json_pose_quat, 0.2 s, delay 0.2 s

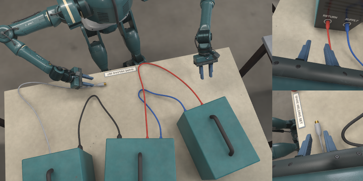R 334 -262 69, 24 67 -71, 95 -32 1, 32. L 619 293 170, 66 -13 -74, -20 -98 -1, 36. Base. Camera 938 -249 1323, -33 14 -93, 44 90 -2
{"right": {"position": [0.334, -0.262, 0.069], "rotation": [0.219, -0.749, -0.540, -0.315], "gripper": 0.032}, "left": {"position": [0.619, 0.293, 0.170], "rotation": [0.034, 0.928, -0.095, 0.359], "gripper": 0.036}, "base": [0.000, 0.000, 0.000]}

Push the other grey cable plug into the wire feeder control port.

{"right": {"position": [0.346, -0.228, 0.039], "rotation": [0.216, -0.750, -0.546, -0.305]}}
